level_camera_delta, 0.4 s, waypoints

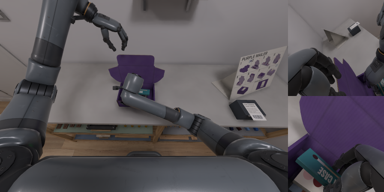R -52 487 383, 2 100 2, 4 -2 100, 33, tips 22 28 126, 26 78 127, 6 77 129, -16 85 121. L -124 245 458, 13 99 2, -99 13 -9, 26, tips 17 -25 123, 25 -68 124, 6 -68 125, -15 -69 121. Base. Head 0 55. Camera 1406, 0 82 57, 100 0 0

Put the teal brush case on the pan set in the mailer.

R499537518499499500486t502528492i499486498m500488497r500500500 L500500500500501500501t500500500i500500500m500500500r500500500 B500500500
